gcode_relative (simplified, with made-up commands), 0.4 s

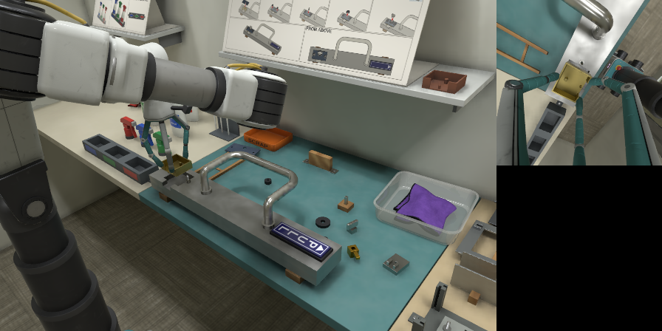R 386 54 121, 0 0 -100, -100 4 0, 60, tips 0 -52 200, 24 14 200, -24 14 200. Base. Camera -146 -763 672, 61 59 -52, 66 -75 -8

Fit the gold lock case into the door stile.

G91 G1 X-0.1 Y-0.1 Z-13.9 A0.0 B0.0 C0.0 S44.9
